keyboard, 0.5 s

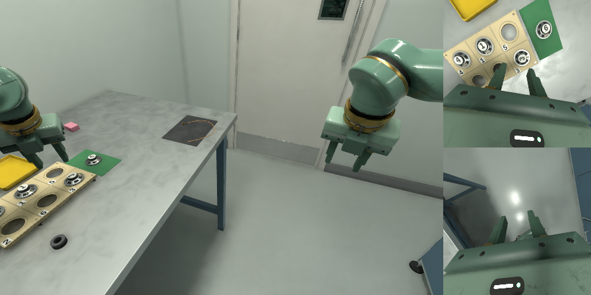R 260 300 359, 13 96 23, 86 1 -52, 44. L -421 343 417, -12 97 23, 89 0 46, 44. Base. Camera 461, 0 59 81, 100 0 0

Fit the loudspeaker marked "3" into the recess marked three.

L> a3 r40 s36
